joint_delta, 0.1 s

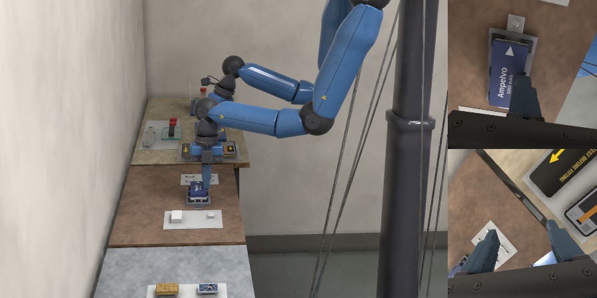R joints 5 -4 116 0 -90 -150, 477 -248 133, 38 -4 -93, -53 -83 -18, 73. L joints -23 14 81 -1 -95 113, 490 49 46, 2 1 -100, -100 0 -2, 0. Torso joints 802. Base. Camera 510 1962 751, -4 -95 -30, -100 4 -1

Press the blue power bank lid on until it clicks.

R503504496502498498500 L499494489503517501500 T499 B500500499
